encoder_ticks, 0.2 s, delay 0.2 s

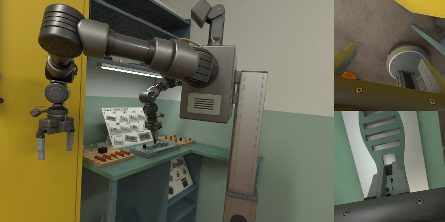R joints 94 36 -127 107 -76 -8 87, 441 -381 100, -10 -33 -94, -96 28 0, 12. L joints 101 45 -118 99 -68 4 143, 519 362 170, 0 0 -100, 0 -100 0, 110. Torso joints 874. Base. Camera -79 934 409, 32 -94 -9, -94 -33 8
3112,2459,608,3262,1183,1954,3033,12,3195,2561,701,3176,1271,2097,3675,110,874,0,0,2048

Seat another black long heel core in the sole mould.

3092,2332,603,3228,1205,1988,3122,0,3195,2561,705,3178,1267,2096,3678,110,874,0,0,2048
